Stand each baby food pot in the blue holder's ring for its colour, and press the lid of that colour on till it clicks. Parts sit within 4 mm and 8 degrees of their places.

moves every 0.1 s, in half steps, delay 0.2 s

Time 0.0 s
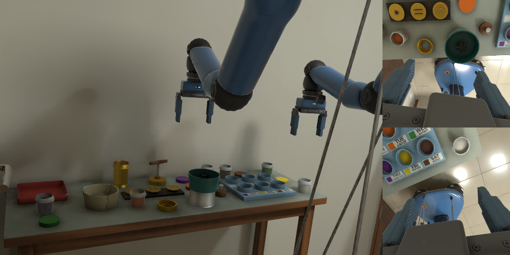C511 R611567572500600500598500521094e631521496 L506558544500600500598500521094e526523470

hold
R502500496 L504500486504500502500
R502500490 L509500467512500503500
R503498488 L516498446518500504500
R504498486 L519498429520500505500
R502498490 L518498431515500505500
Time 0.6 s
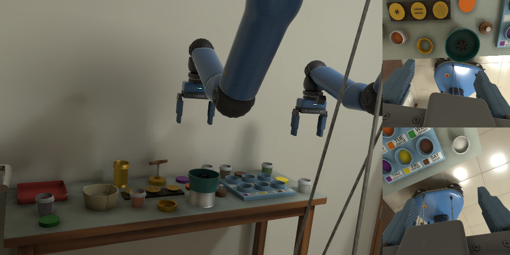C511 R611567571500600500598500521094e632522495 L507558539498600506598500521094e528527466

L515498448510500502500
L509500471505500502500
L502502490
hold
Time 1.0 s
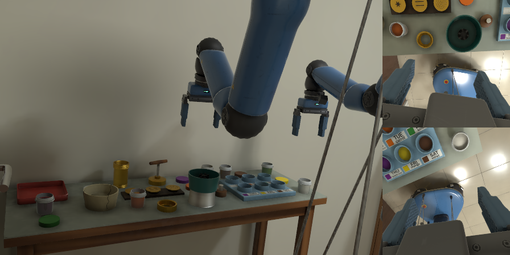C511 R612566569500600500598500521094e632523494 L511557526496598517598501521094e532535449

R500500500
hold
B501500500
B504500500
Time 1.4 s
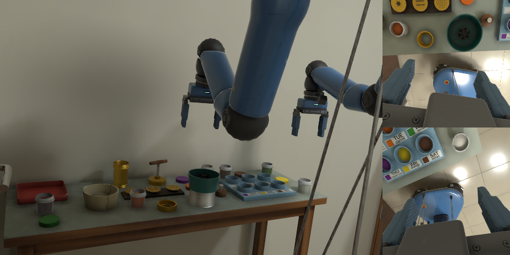C511 R611567570500600500598500521094e632523494 L511558526495598517598501521094e533536447

B508500500
B512500500
B516500500
B519500500
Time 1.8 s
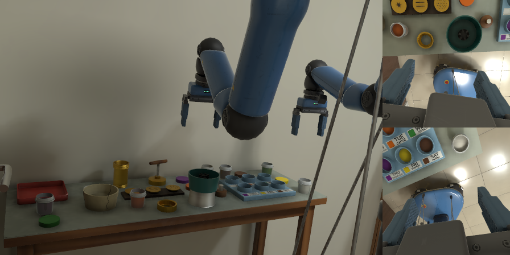C511 R611566571500600500598500521094e631523495 L511557527495598517598501521094e532536449

B522500500
B525501500
B527501499
B529500499
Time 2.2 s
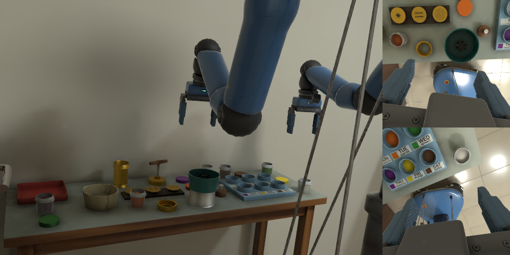C511 R609567580500600500598500521094e630523503 L509558536495598517598501521094e531536456

B531500500
B533500500
B533501500
B534500500
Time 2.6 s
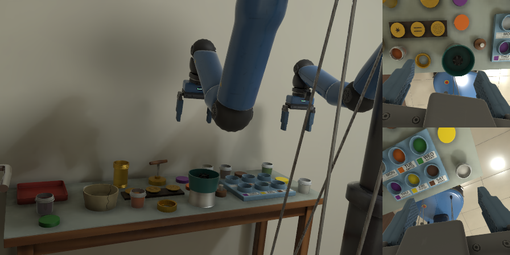C511 R606566593500600500598500521094e627523516 L506558549495598517598501521094e528536469

B534500500
B533500499
B531501499
B530501500
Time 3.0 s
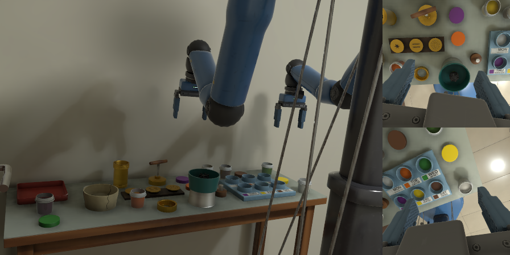C511 R603567608500600500598500521094e624523530 L502558564495598517598501521094e525536484

B528500500
B526500500
B523500500
B520500500
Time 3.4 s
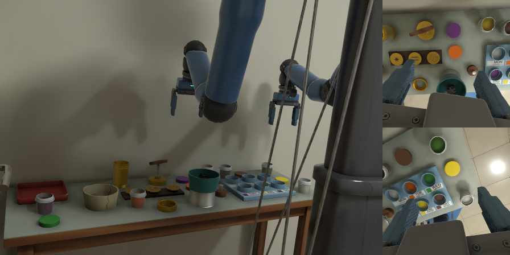C511 R600567620500600500598500521094e621523543 L500558577495598517598501521094e522536497

B517500500
B514500500
B510500500
B506500500
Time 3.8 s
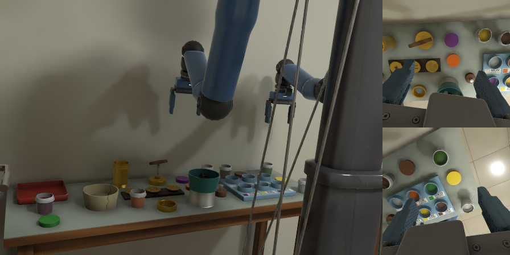C511 R599567629500600500598500521094e619523552 L498558585495599517598501521094e520536506

hold
hold
hold
R501502498 L501502498
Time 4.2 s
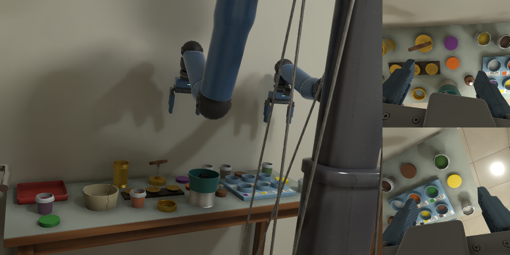C511 R598567631500600500598500521094e618523555 L497558587495599517598501521094e519536509

R500516500e500516500 L500516500e500516500
R499532502e500534500 L499532502e500534500
R499546502e500544500 L499546502e500544500
R499552502e501544498 L499552502e502544496
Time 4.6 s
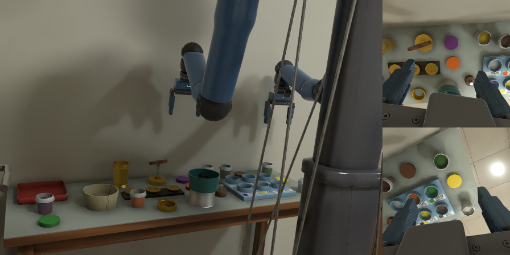C511 R598569630500600500598500521094e618524555 L498560587495598517598501521094e519537508

R501550498e501542498 L501550498e502542496
R501540498e500540500 L502540496e501540498
R501534498e500540500 L501536498e499540502
R500538500e500542500 L500540500e500542500
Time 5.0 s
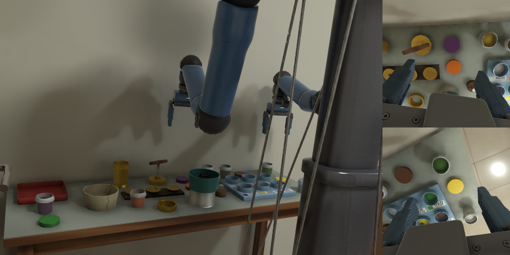C511 R598581631500600500598500521094e618536555 L498572587495598517598501521094e519549508

R500542500e500542500 L500542500e500542500
R500542500e500542500 L500540500e500542500
R500534500e499540502 L500532500e498540504
R500518500e499532502 L500518500e498532505
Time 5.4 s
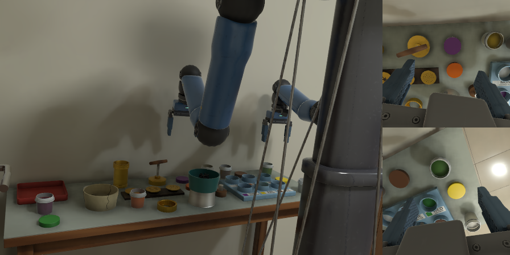C511 R598589631500600500598500521094e618543555 L498580587495598517598501521094e519556508

hold
hold
L501500498
hold
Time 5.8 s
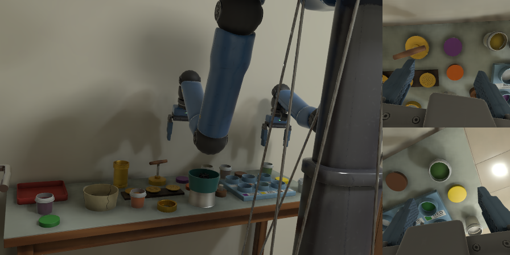C511 R598592631500600500598500521094e618549555 L498584587495598517598501521094e519562509

hold
R475508491500492500472 L481510485497498501472
R449514481500484500500 L461520465496498500500
R422520474500476500500 L441530445492496499500
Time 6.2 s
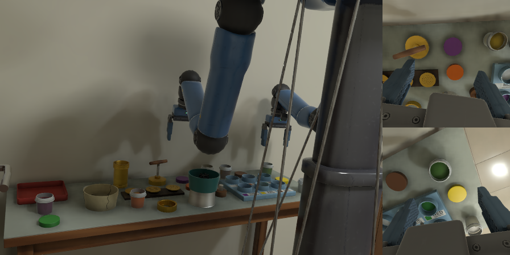C511 R598593631500600500598500521094e618549555 L497584587495599516598502521094e519562508

R403522467500470500500 L427538432490494498500
R396524464500466500500 L421542427488494497500
R397526467500466500500 L422540430486494496500
R397526467500468500500 L424540431485494495500
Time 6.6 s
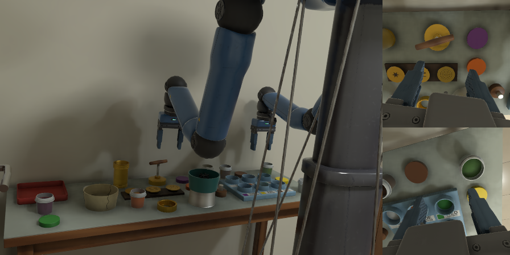C511 R580597625500600500592500540066e612549552 L484591574496599510597502525066e517564502

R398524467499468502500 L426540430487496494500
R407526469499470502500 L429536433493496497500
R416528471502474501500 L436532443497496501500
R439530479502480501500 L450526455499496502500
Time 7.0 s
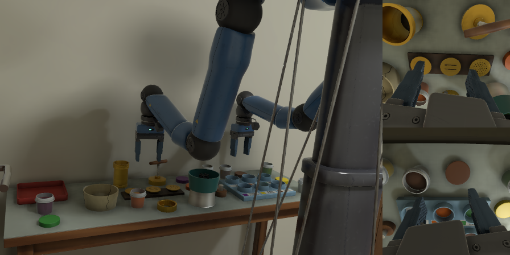C511 R557603617500600499579500562066e602547551 L467600559500600501596500528066e514564498

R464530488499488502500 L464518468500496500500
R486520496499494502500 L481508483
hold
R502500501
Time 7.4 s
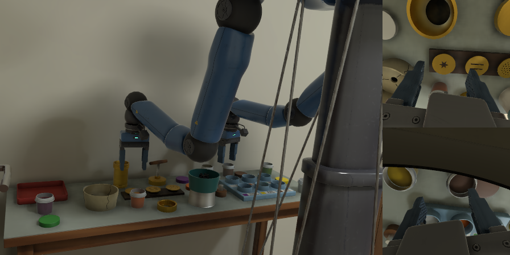C511 R545610613500600500570500572066e595543551 L457605550500600500595500531066e512565495

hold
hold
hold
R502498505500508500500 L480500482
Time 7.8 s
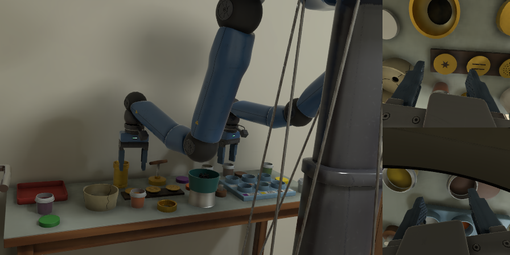C511 R546610613500600500570500572066e594543551 L457605550500600500595500531066e512565495

R506498511500516500500 L457500463500498500500
R510500518500524500500 L437500445500494500500
R511500518500530500500 L422498434499494502500
R510498518500530500500 L421498432499494502500
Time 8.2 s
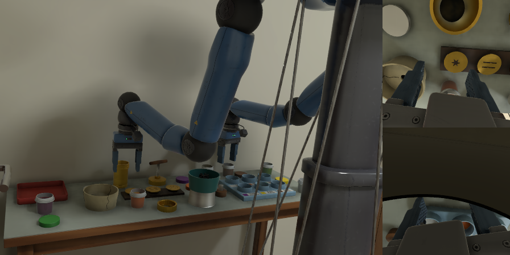C511 R546610615500600500575500566066e594543552 L450605544500600500595500532066e510565494

R510500518500528500500 L428500435
R509500515500522500500 L443500450500496500500
R507500510500514500500 L461500465
R505498504500508500500 L480498482
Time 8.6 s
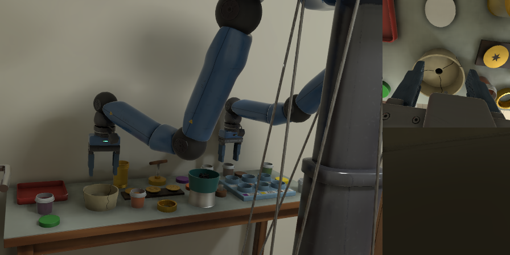C511 R548610619500600500588500548066e595540555 L434605530500600500593500536066e504563493

R502498501
R500500500
hold
hold
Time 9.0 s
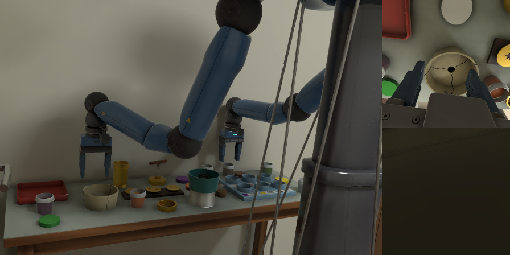C511 R549610620500600499590500543066e595540556 L430605527500600500593500536066e501562492

hold
R500522500
R500544500
R500544500
R500532500502500501482
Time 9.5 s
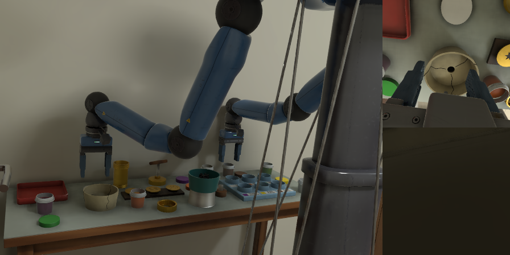C511 R549612620500600500590500543066e594539556 L430605527500600500593500536066e501562492

R500522500
R501512498
R500504500
hold
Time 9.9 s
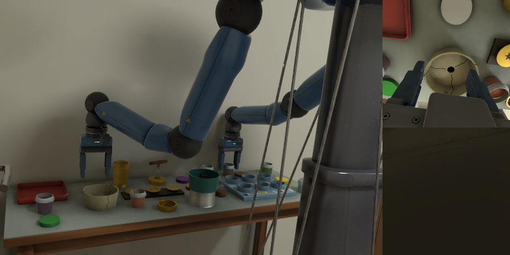C511 R549620620500600500590500543063e593537558 L430605527500600500593500536066e501563492

hold
R501502498500500500493
R501502498500500500504
hold
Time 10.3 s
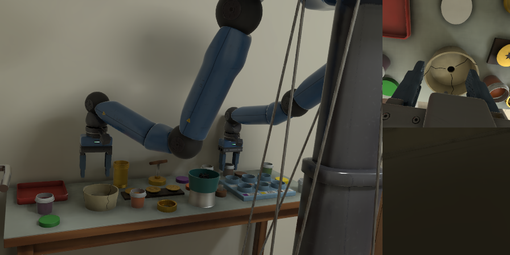C511 R549620620500600500590500543053e593536558 L430605527500600500593500536066e501562492

hold
R503476497 L489500491
R507450494 L477500479
R520432485 L467500470
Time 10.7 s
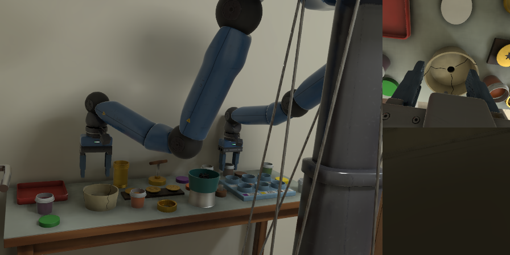C511 R549620620500600500590500543053e593537558 L430605527500600500593500536066e501563492

R534426474 L461498465
R553432460 L458498461
R570448448 L455500460
R583468439 L453500459
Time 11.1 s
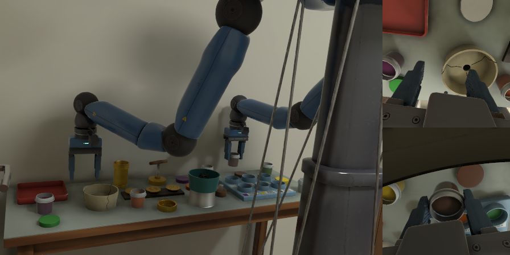C511 R554605616499600501590500543053e599546551 L422605520500600500593500536066e497561492

R589482435 L452498456
R590492433 L452500456
R590498433 L453500459
R586500436501500498500 L455504460
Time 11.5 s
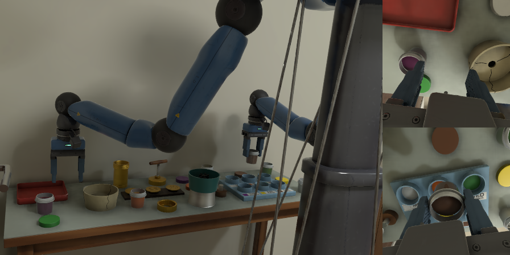C511 R572599603499600501590500543053e611557537 L412605511500600500593500536066e489558490

R579500441504500500500 L458510461
R566504451 L467514472499498502500
R549510465 L481518483
R528510482498500499500 L493516492
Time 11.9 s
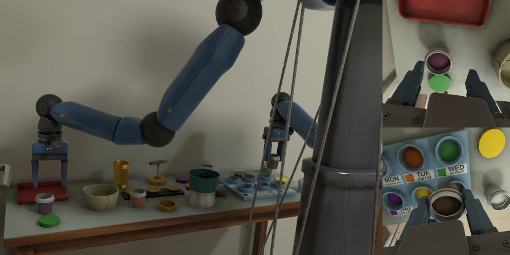C511 R590598589499600503590500543053e623565521 L402607502500600500593500537066e481555488

R510506493 L496506498
hold
hold
R500504500 L500504500
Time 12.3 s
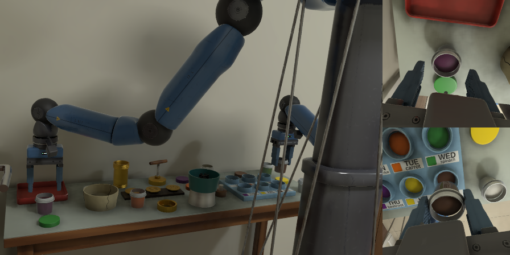C511 R595600586499600502590500543053e627566515 L400610501500600500593500537066e480554488

R502528501498500499500 L500522500
R502554501496500498500 L499542502
R500558500496500498500 L501544503
R500548500 L499534502500500500482
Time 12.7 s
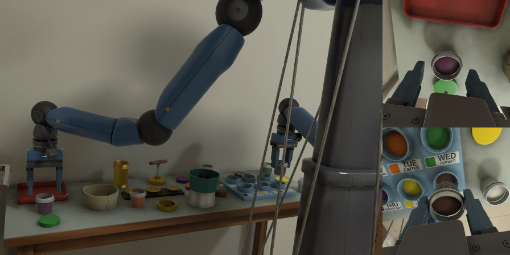C511 R595604586500600501590500543053e627566515 L400613501500600500593500537066e479554488

R500536500 L500522500
R500524500502500501513 L500512500
R500514500 L501504498
hold
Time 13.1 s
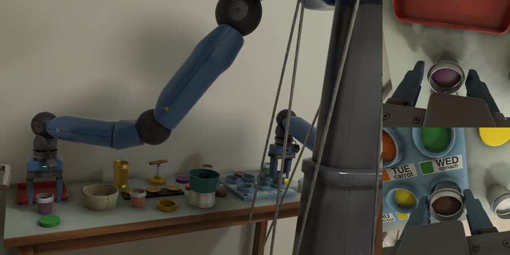C511 R595615586500600500590500543053e627566514 L400620501500600500593500537066e479553488

R501502498
hold
R500500500
L500500500500500500494
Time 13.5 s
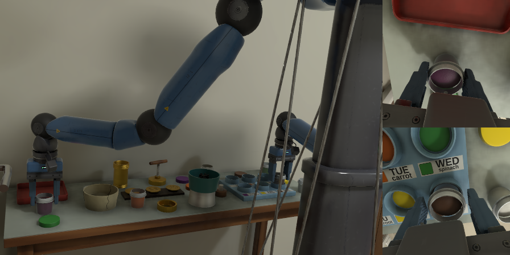C511 R595616586500600500590500543066e627566513 L400620501500600500593500537053e479553488

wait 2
R500488500 L505474502
R500474500 L513448506
R500462500 L531428514
R504456500 L554420522
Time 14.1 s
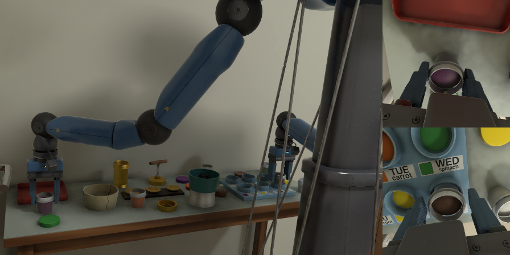C511 R595615586500600500590500543066e627566513 L401618501500600500593500537052e480554488

R520466500 L572428530
R536482503 L585442536
R547492504 L592456539501500503500
R549498504 L596466541503500508500
